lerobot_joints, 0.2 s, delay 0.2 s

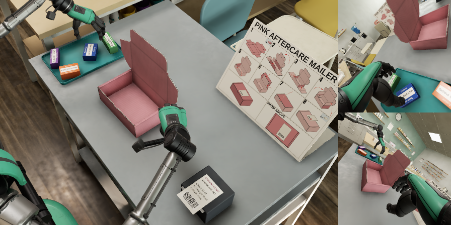R joints 52 60 -32 96 108 -61 -44, 556 -217 990, 18 34 -92, 45 81 38, 45, tips 15 17 124, 21 77 125, 4 76 125, -12 77 121, -27 79 109. L joints 52 47 -18 79 72 -79 -33, 605 353 934, 5 -1 -100, -77 63 -4, 75, tips 15 -2 125, 21 -92 126, 4 -91 125, -13 -92 122, -28 -93 108. Torso joints 228. Base. Camera 159 -770 1895, 38 50 -78, 80 -60 0
{"right_j1.pos": 52.1, "right_j2.pos": 59.6, "right_j3.pos": -32.1, "right_j4.pos": 95.5, "right_j5.pos": 108.4, "right_j6.pos": -60.7, "right_j7.pos": -44.3, "right_grip.pos": 46, "right_thumb_x.pos": 14.8, "right_thumb_y.pos": 17.1, "right_thumb_z.pos": 124.5, "right_index_x.pos": 21.0, "right_index_y.pos": 76.9, "right_index_z.pos": 125.3, "right_middle_x.pos": 4.3, "right_middle_y.pos": 76.5, "right_middle_z.pos": 125.3, "right_ring_x.pos": -12.5, "right_ring_y.pos": 77.2, "right_ring_z.pos": 121.3, "right_little_x.pos": -27.2, "right_little_y.pos": 79.3, "right_little_z.pos": 109.5, "left_j1.pos": 52.1, "left_j2.pos": 47.2, "left_j3.pos": -18.2, "left_j4.pos": 78.7, "left_j5.pos": 72.1, "left_j6.pos": -79.1, "left_j7.pos": -33.4, "left_grip.pos": 78, "left_thumb_x.pos": 14.9, "left_thumb_y.pos": -1.9, "left_thumb_z.pos": 124.6, "left_index_x.pos": 21.2, "left_index_y.pos": -91.7, "left_index_z.pos": 125.7, "left_middle_x.pos": 3.7, "left_middle_y.pos": -91.2, "left_middle_z.pos": 125.2, "left_ring_x.pos": -12.8, "left_ring_y.pos": -91.7, "left_ring_z.pos": 121.8, "left_little_x.pos": -27.8, "left_little_y.pos": -93.3, "left_little_z.pos": 107.8, "t1.pos": 227.5, "forward.pos": 0.0, "left.pos": 0.0, "turn_left.pos": 0.0}

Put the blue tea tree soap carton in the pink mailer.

{"right_j1.pos": 52.2, "right_j2.pos": 59.5, "right_j3.pos": -32.2, "right_j4.pos": 95.4, "right_j5.pos": 108.4, "right_j6.pos": -60.8, "right_j7.pos": -44.4, "right_grip.pos": 47, "right_thumb_x.pos": 15.0, "right_thumb_y.pos": 16.9, "right_thumb_z.pos": 124.5, "right_index_x.pos": 21.0, "right_index_y.pos": 77.3, "right_index_z.pos": 125.5, "right_middle_x.pos": 4.3, "right_middle_y.pos": 76.6, "right_middle_z.pos": 125.3, "right_ring_x.pos": -12.5, "right_ring_y.pos": 77.1, "right_ring_z.pos": 121.3, "right_little_x.pos": -27.3, "right_little_y.pos": 79.7, "right_little_z.pos": 109.6, "left_j1.pos": 48.6, "left_j2.pos": 46.8, "left_j3.pos": -18.3, "left_j4.pos": 75.0, "left_j5.pos": 70.2, "left_j6.pos": -75.1, "left_j7.pos": -33.0, "left_grip.pos": 78, "left_thumb_x.pos": 15.1, "left_thumb_y.pos": -1.9, "left_thumb_z.pos": 124.3, "left_index_x.pos": 21.2, "left_index_y.pos": -92.4, "left_index_z.pos": 125.6, "left_middle_x.pos": 3.7, "left_middle_y.pos": -91.3, "left_middle_z.pos": 125.2, "left_ring_x.pos": -12.7, "left_ring_y.pos": -91.5, "left_ring_z.pos": 121.7, "left_little_x.pos": -27.9, "left_little_y.pos": -93.1, "left_little_z.pos": 107.5, "t1.pos": 227.5, "forward.pos": 0.0, "left.pos": 0.0, "turn_left.pos": 0.0}
